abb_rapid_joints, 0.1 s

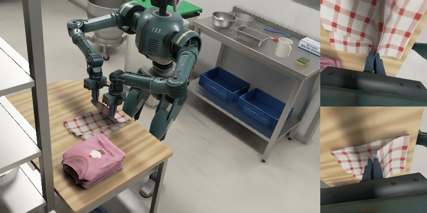R joints 78 23 -95 101 74 -72 -10, 430 -6 894, 9 18 -98, -100 1 -9, 4. L joints 83 37 -101 109 75 -76 -16, 421 126 886, 7 -1 -100, -100 0 -7, 4. Torso joints 424. Base. Camera 1255 1126 1892, -62 -52 -58, -71 69 14
T_ROB_R: MoveAbsJ [78.4,22.9,-94.7,101.3,74.0,-72.2,-9.8], vmax, fine, tool0;
T_ROB_R: g_MoveTo 3.7;
T_ROB_L: MoveAbsJ [82.7,37.4,-101.0,109.3,75.3,-76.1,-15.6], vmax, fine, tool0;
T_ROB_L: g_MoveTo 3.8;
Set_torso [423.8];
Set_base [0.0,0.0,0.0];

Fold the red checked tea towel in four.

T_ROB_R: MoveAbsJ [76.7,21.4,-95.2,95.5,74.8,-70.4,-13.9], vmax, fine, tool0;
T_ROB_R: g_MoveTo 5.2;
T_ROB_L: MoveAbsJ [81.0,35.5,-101.5,103.8,75.8,-74.5,-19.0], vmax, fine, tool0;
T_ROB_L: g_MoveTo 0.8;
